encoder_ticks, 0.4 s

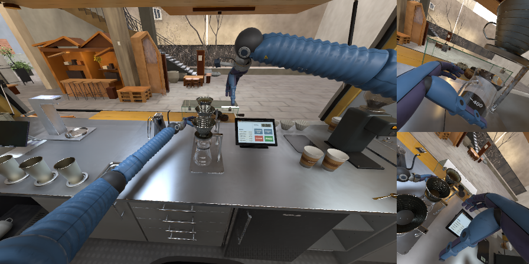R joints 110 40 -87 107 -105 86 -113, 712 -116 404, 0 0 -100, 100 0 0, 116, tips 15 -27 139, 23 111 142, 6 111 142, -11 111 137. L joints 54 21 -46 62 75 -19 43, 1033 53 85, 29 -90 -33, -96 -26 -13, 116, tips 16 27 139, 23 -111 142, 6 -111 142, -11 -112 138. Torso joints 439. Camera 91 4 608, 84 5 -54, 5 -100 0
3302,2507,1058,3269,852,3028,764,116,15,-27,139,23,111,142,6,111,142,-11,111,137,2663,2281,1529,2756,2904,1835,2534,116,16,27,139,23,-111,142,6,-111,142,-11,-112,138,439

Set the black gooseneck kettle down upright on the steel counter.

3302,2506,1058,3268,853,3028,763,116,15,-27,139,23,111,142,6,111,142,-11,111,137,2674,2330,1553,2821,2953,1817,2550,116,16,27,139,23,-111,142,6,-111,142,-11,-111,138,438
